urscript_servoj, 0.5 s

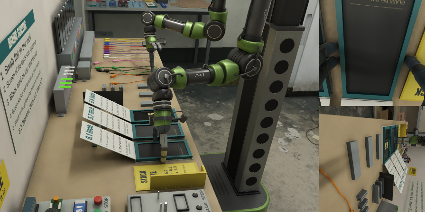R joints 24 -8 106 21 -109 -115, 368 -189 906, -9 89 -45, -5 45 89, 126, tips 0 -86 139, 12 84 140, -12 85 140. L joints 17 -3 97 -38 -82 -106, 430 398 819, 0 0 -100, 0 100 0, 98, tips 0 58 146, 12 -57 147, -12 -57 147. Torso joints 692. Base. Camera 590 1213 1463, -15 -85 -50, -99 15 5
servoj([0.4200, -0.1347, 1.8552, 0.3696, -1.9036, -2.0001]) # right
rq_move(0) # right
set_thumb([0.000, -0.086, 0.139]) # right
set_index([0.012, 0.084, 0.140]) # right
set_middle([-0.012, 0.085, 0.140]) # right
servoj([0.2947, -0.0471, 1.6851, -0.6698, -1.4325, -1.8452]) # left
rq_move(57) # left
set_thumb([0.000, 0.058, 0.146]) # left
set_index([0.012, -0.057, 0.147]) # left
set_middle([-0.012, -0.057, 0.147]) # left
set_torso([0.692])
set_base([0.000, 0.000, 0.0000])

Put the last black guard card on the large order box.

servoj([0.4206, -0.1346, 1.8545, 0.3710, -1.9035, -2.0006]) # right
set_thumb([0.000, -0.085, 0.139]) # right
set_index([0.012, 0.085, 0.140]) # right
servoj([0.2956, -0.0459, 1.7595, -0.6648, -1.4922, -1.8941]) # left
rq_move(55) # left
set_base([0.000, 0.000, -0.0003])
